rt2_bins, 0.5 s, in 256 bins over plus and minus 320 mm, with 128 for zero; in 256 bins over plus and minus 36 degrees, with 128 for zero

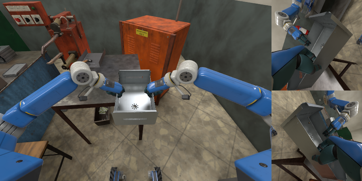R 513 -93 883, 34 1 -94, -1 100 0, 0, tips 16 43 123, 22 53 126, 5 54 124. L 510 97 883, 34 1 -94, -1 100 0, 0, tips 15 -43 123, 21 -53 125, 1 -54 125. Base. Head 0 46. Camera 136 -5 1308, 69 0 -72, 0 -100 0

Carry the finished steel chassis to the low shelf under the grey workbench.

0 128 128 128 128 128 128 255 128 128 128 128 127 128 128 128 128 128 128 128 128 128 128 255 128 128 128 128 128 128 128 128 128 98 178 70 128 128
